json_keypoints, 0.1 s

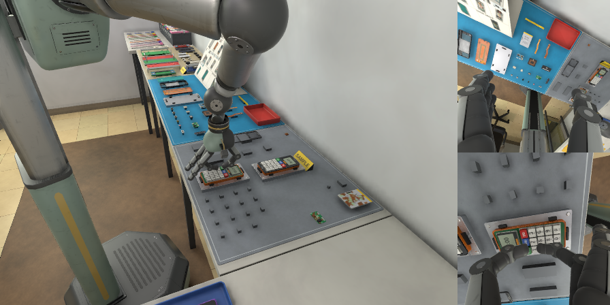R 301 -340 42, 1 1 -100, -91 42 -1, 11, tips 0 -17 129, 23 96 135, 0 12 131, -23 98 133. L 595 51 429, 0 0 -100, 0 -100 0, 126, tips 0 76 145, 23 -74 147, 0 -74 147, -23 -74 147. Base. Camera -113 -866 557, 54 63 -56, 76 -65 0
{"right": {"points": [299.6, -341.3, 162.3, 315.1, -346.5, 42.4, 287.1, -333.6, 42.2], "thumb": [0.0, -16.6, 129.1], "index": [23.0, 95.6, 135.0], "middle": [0.0, 11.9, 130.5], "ring": [-23.0, 97.9, 133.4]}, "left": {"points": [595.7, 51.1, 549.2, 595.5, -21.7, 429.0, 595.4, 124.4, 429.3], "thumb": [0.0, 75.7, 144.9], "index": [23.0, -74.0, 146.6], "middle": [0.0, -74.0, 146.6], "ring": [-23.0, -74.0, 146.6]}, "base": [0.0, 0.0, 0.000]}

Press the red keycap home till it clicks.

{"right": {"points": [303.2, -341.6, 175.4, 319.2, -353.2, 55.6, 290.4, -328.4, 55.3], "thumb": [0.0, -18.6, 129.1], "index": [23.0, 99.7, 131.5], "middle": [0.0, 16.9, 130.5], "ring": [-23.0, 101.9, 130.4]}, "left": {"points": [595.4, 51.4, 549.3, 595.3, -21.5, 429.3, 595.2, 124.6, 429.4]}, "base": [-0.1, 0.1, 0.000]}
